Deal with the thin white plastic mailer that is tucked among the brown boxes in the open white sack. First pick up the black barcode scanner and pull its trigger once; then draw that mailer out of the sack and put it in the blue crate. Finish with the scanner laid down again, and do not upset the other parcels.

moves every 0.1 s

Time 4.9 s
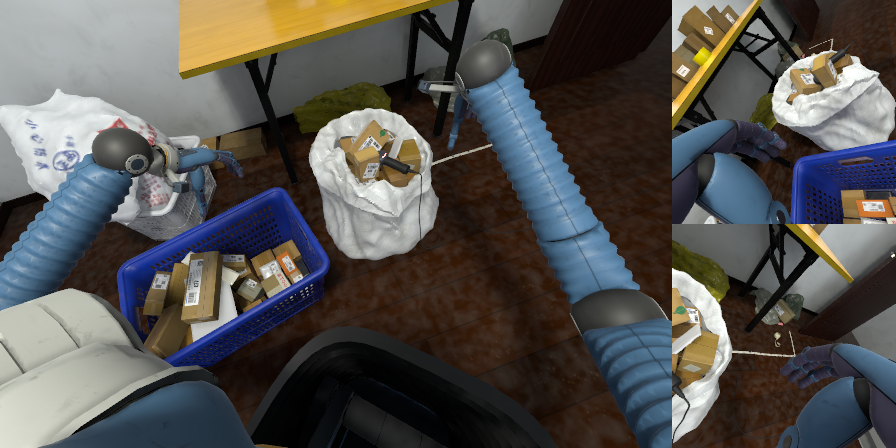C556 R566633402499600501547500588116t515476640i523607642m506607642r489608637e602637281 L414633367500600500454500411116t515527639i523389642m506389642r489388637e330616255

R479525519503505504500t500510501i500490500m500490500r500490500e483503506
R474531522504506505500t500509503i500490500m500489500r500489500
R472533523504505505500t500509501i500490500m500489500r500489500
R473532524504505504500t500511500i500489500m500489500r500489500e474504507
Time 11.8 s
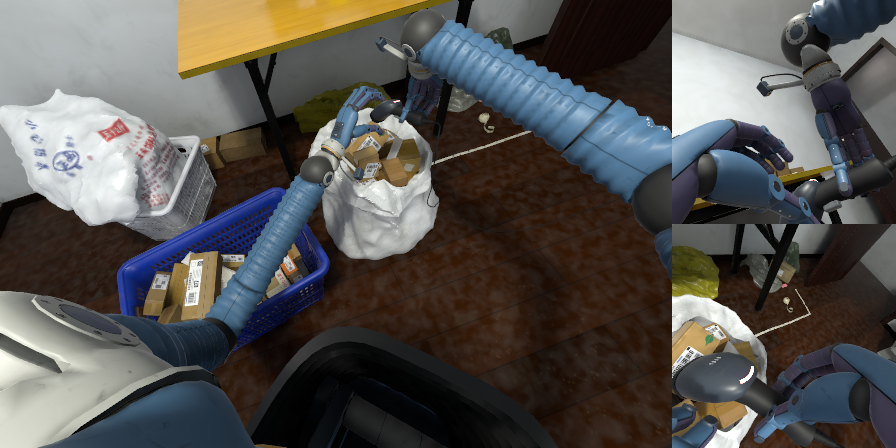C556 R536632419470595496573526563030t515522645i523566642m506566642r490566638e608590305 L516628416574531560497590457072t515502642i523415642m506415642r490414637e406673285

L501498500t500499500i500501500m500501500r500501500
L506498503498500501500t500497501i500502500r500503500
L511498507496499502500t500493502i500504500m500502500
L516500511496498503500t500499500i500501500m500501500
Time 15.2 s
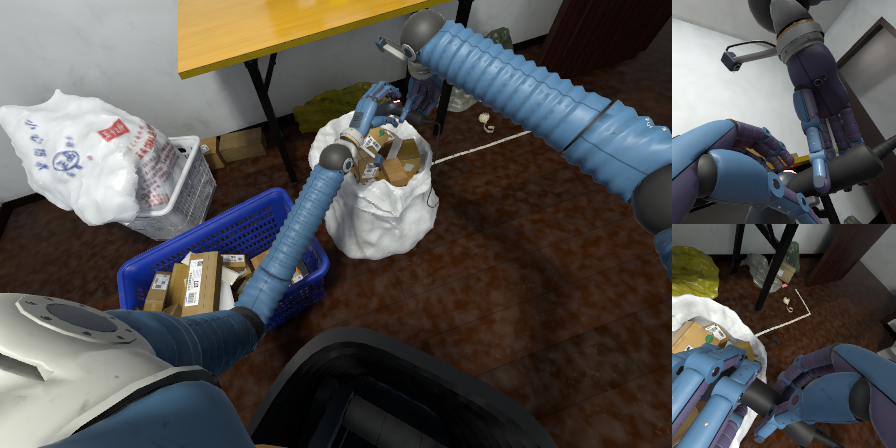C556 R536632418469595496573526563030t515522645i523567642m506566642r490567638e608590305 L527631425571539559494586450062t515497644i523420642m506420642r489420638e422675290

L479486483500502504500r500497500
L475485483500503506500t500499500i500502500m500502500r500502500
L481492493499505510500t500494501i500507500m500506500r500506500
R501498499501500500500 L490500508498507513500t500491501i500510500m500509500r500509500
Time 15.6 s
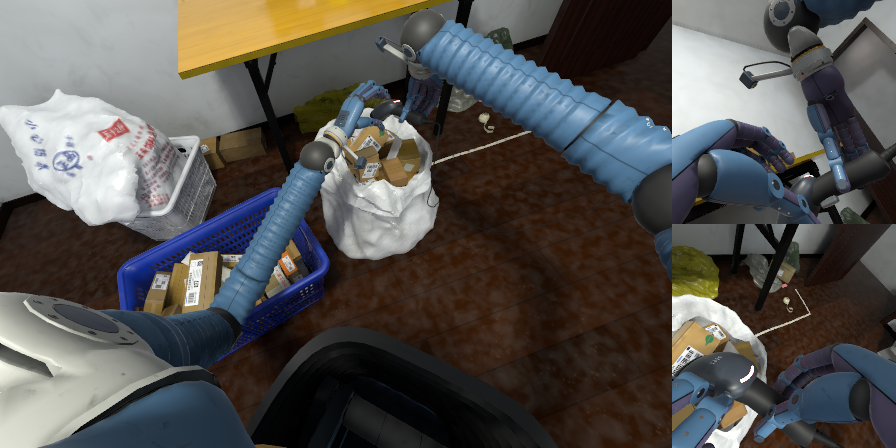C556 R536632419470595496573526563030t516522645i523567642m506566642r490567638e608590305 L518628420569546555483585450062t515497643i523421642m506420642r490420638e406670292

R509498494502499499500 L496506519498508515500t500489501i500511500m500510500r500510500
R520498487503498498500 L499509523498509516500t500490501i500505500m500510500r500505500
R532497479505496497500 L501510524498509516500t500495500i500505500m500505500r500505500
R541497473507494496500e544504472 L501510524498508516500t500498500i500502500m500501500r500504500
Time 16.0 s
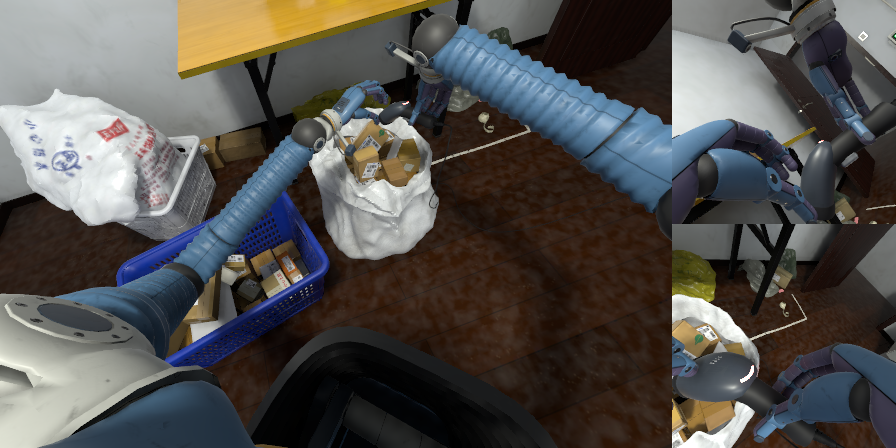C556 R544632414473596499572521566030t516522645i523567642m506566642r490567638e617591300 L518633428563563546459577451039t515485644i523430642m506432642r490429638e387650315

R545497470507493495500e548502467 L501511524498508516500t500492501i500506499m500501499
R546497469507493495500e546502464 L502511524498508516500t500499500i500501500m500502500
R544498470507493496500e543503463 L503512523498508516500t500495501i500502500m500502500
R542498472506493496500e539502463 L506512522498508516500t500503499i500499500
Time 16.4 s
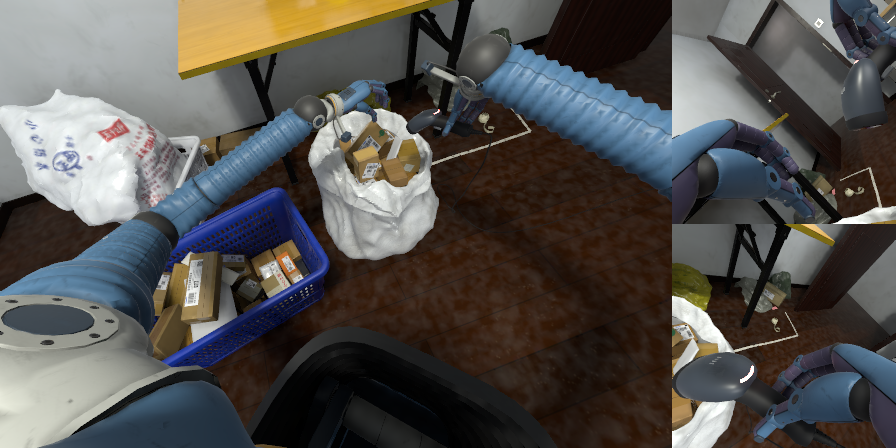C556 R562632403479598507567509574030t516522645i523567642m506566642r490567638e638591284 L518639438553576538439565455033t515482645i523434642m506433642r490432638e379627336

R533499477505495496500e529502470 L508514521498508517500i500499500
R523497484504496497500e519501479 L511514520498509516500
R512497492e508501490 L514516518498509516500
L517518517498508516500
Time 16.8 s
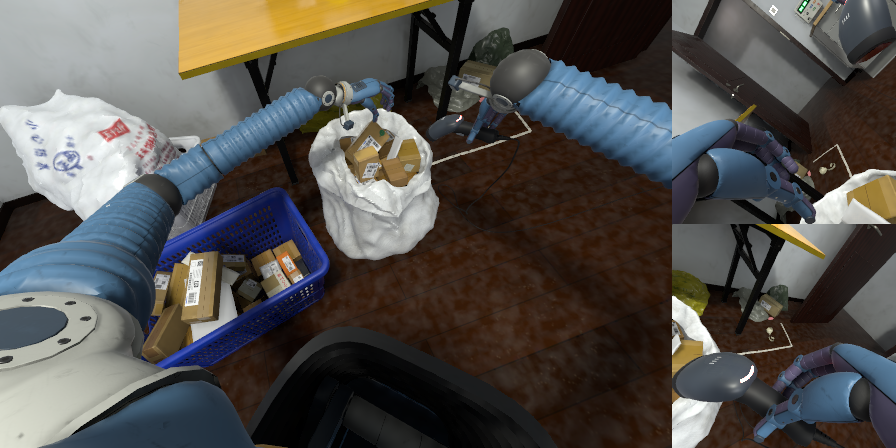C556 R574632395484598512561500579030t516522645i523567642m506566642r490567638e647591274 L520647447537588530420547462034t515483644i523433642m506433642r490432638e387615350

R500497499 L520519516498508516500
Rt500531498 L522521515498508516500
L525521514499508516500
R500497499 L527522513499508516500
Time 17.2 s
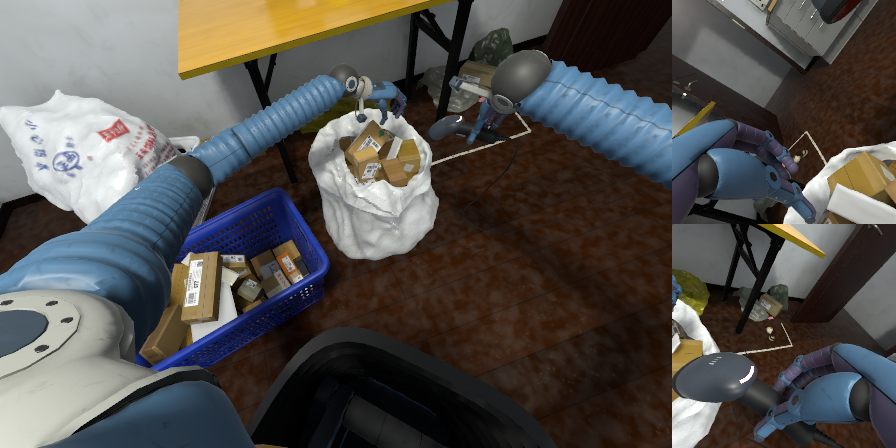C556 R574632395484598512561501579029t515523646i523567642m506566642r490567638e647592273 L529659454516596523406522474034t515483644i523433642m506433642r490432638e405613359

L529524511498508517500
L531525510498507516500
L531525510499507515500
L529524509499507515500
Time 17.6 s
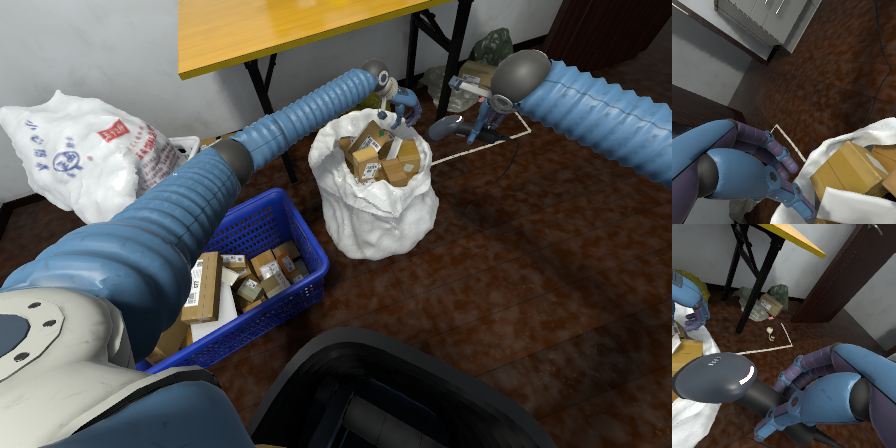C556 R574632395484598512561501579029t515523646i523566642m506566642r490567638e647591274 L541672459495598520401498485034t515483644i523433642m506433642r490432638e429610366

L524517506500506512500
L517511503500504508500
L508505501
hold
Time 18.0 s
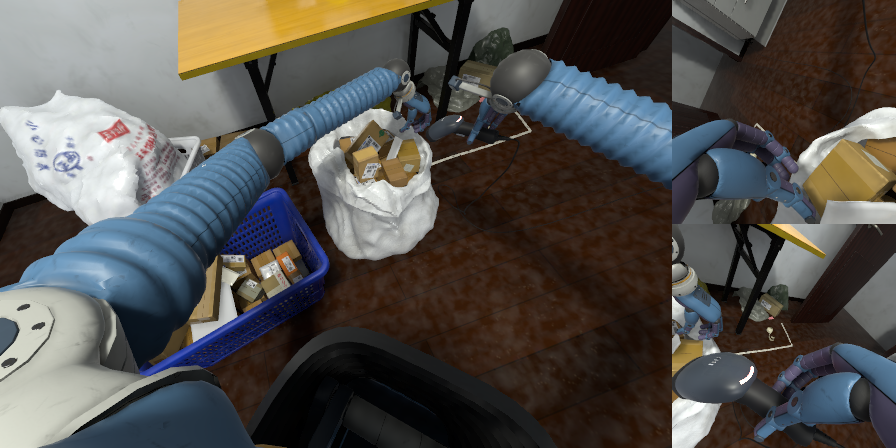C556 R574632395484598512561501579029t515523646i523566642m506566642r490567638e647591274 L547678461484597519401486491034t515483644i523433642m506433642r490432638e445608368

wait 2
R500498499
hold
L500497499
L499495499
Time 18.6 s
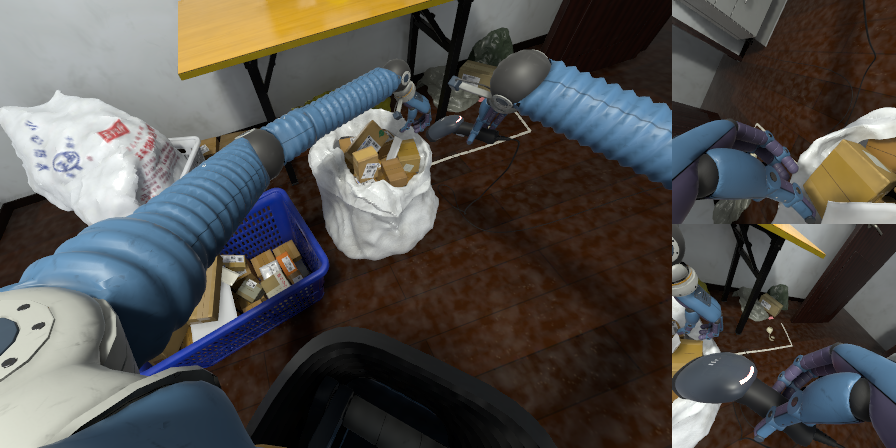C556 R574632395484598512561501579029t515523646i523566642m506566642r490567638e647592274 L547678461484597520401486491034t515483644i523433642m506433642r490432638e445608368

R500498499 L499495499500500501500
hold
R500498499
hold
L499500499i500501500m500501500r500501500
